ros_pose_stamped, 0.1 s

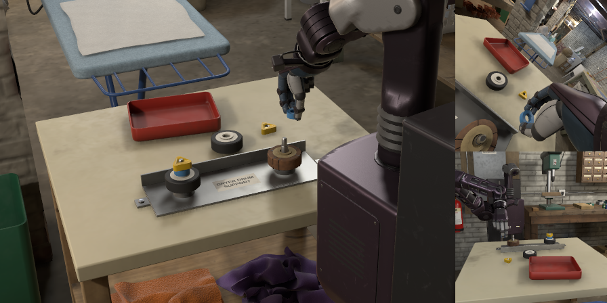R 452 -125 87, -1 1 -100, 98 -20 -1, 19, tips 13 22 104, 20 53 105, 5 54 105, -8 34 48, -18 34 43. Base. Camera -524 557 661, 76 -43 -48, -51 -86 -5
pose: {position: {x: 0.4520, y: -0.1252, z: 0.0866}, orientation: {x: -0.776, y: -0.631, z: -0.001, w: 0.007}}
gripper: {position: 0.0193}
thumb: {thumb_x: 0.0127, thumb_y: 0.0215, thumb_z: 0.1041}
index: {index_x: 0.0196, index_y: 0.0528, index_z: 0.1051}
middle: {middle_x: 0.0054, middle_y: 0.0540, middle_z: 0.1051}
ring: {ring_x: -0.0085, ring_y: 0.0341, ring_z: 0.0482}
little: {little_x: -0.0179, little_y: 0.0338, little_z: 0.0434}
base: {forward: 0.0000, left: 0.0000, turn_left: 0.000}

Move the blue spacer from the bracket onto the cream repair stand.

pose: {position: {x: 0.4860, y: -0.1653, z: 0.0672}, orientation: {x: -0.776, y: -0.631, z: -0.001, w: 0.004}}
gripper: {position: 0.0043}
thumb: {thumb_x: 0.0138, thumb_y: 0.0345, thumb_z: 0.1010}
index: {index_x: 0.0187, index_y: 0.0471, index_z: 0.1033}
middle: {middle_x: 0.0053, middle_y: 0.0471, middle_z: 0.1032}
ring: {ring_x: -0.0085, ring_y: 0.0351, ring_z: 0.0472}
little: {little_x: -0.0175, little_y: 0.0336, little_z: 0.0435}
base: {forward: -0.0001, left: 0.0001, turn_left: 0.000}
